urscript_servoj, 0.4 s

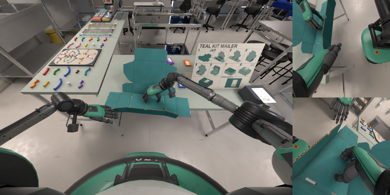R joints 51 30 -65 78 86 -62 -55, 468 -40 797, -6 1 -100, 4 100 0, 60, tips 13 9 124, 21 85 125, 4 82 124, -12 86 121, -27 86 110. L joints -9 66 -11 128 63 -69 -25, 304 260 831, -14 28 -95, -44 84 32, 28, tips 56 -104 74, 27 -143 97, 4 -150 106, -18 -145 97, -40 -122 85. Torso joints 295. Base. Head 0 50. Camera 106 0 1341, 58 0 -81, 0 -100 0
servoj([0.8925, 0.5267, -1.1259, 1.3698, 1.5066, -1.0747, -0.9566]) # right
rq_move(96) # right
set_thumb([0.013, 0.009, 0.124]) # right
set_index([0.021, 0.085, 0.125]) # right
set_middle([0.004, 0.082, 0.124]) # right
set_ring([-0.012, 0.086, 0.121]) # right
set_little([-0.027, 0.086, 0.110]) # right
servoj([-0.1594, 1.1462, -0.1974, 2.2389, 1.0995, -1.2069, -0.4353]) # left
rq_move(180) # left
set_thumb([0.056, -0.104, 0.074]) # left
set_index([0.027, -0.143, 0.097]) # left
set_middle([0.004, -0.150, 0.106]) # left
set_ring([-0.018, -0.145, 0.097]) # left
set_little([-0.040, -0.122, 0.085]) # left
set_torso([0.295])
set_base([0.000, 0.000, 0.0000])
set_head([-0.0010, 0.8734])

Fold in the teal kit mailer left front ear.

servoj([0.8806, 0.5211, -1.1266, 1.3469, 1.5150, -1.0692, -0.9747]) # right
rq_move(93) # right
set_thumb([0.015, 0.009, 0.125]) # right
set_middle([0.004, 0.085, 0.125]) # right
set_little([-0.028, 0.087, 0.109]) # right
servoj([0.2145, 0.9897, -0.4003, 2.0249, 1.1206, -1.4119, -0.6391]) # left
rq_move(179) # left
set_middle([0.005, -0.153, 0.102]) # left
set_little([-0.040, -0.122, 0.086]) # left
